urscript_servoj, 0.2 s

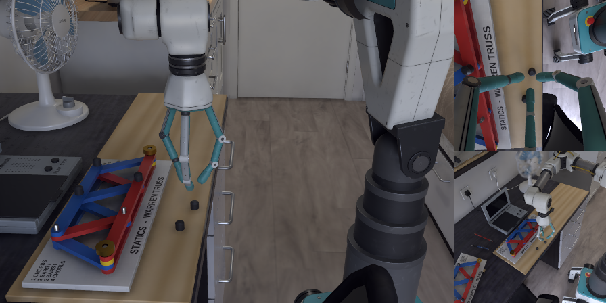R joints 100 27 -97 112 -90 83 131, 416 4 74, 0 0 -100, -69 72 0, 22, tips 0 -18 200, 15 9 199, -15 9 199. Torso joints 256. Base. Camera 495 778 513, -16 -88 -44, -98 19 0
servoj([1.7467, 0.4721, -1.7012, 1.9560, -1.5729, 1.4561, 2.2892])
rq_move(222)
set_thumb([0.000, -0.018, 0.200])
set_index([0.015, 0.009, 0.199])
set_middle([-0.015, 0.009, 0.199])
set_torso([0.256])
set_base([0.000, 0.000, 0.0000])

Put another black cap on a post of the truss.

servoj([1.7211, 0.4693, -1.7187, 1.9621, -1.6011, 1.4377, 2.2990])
set_index([0.014, 0.008, 0.199])
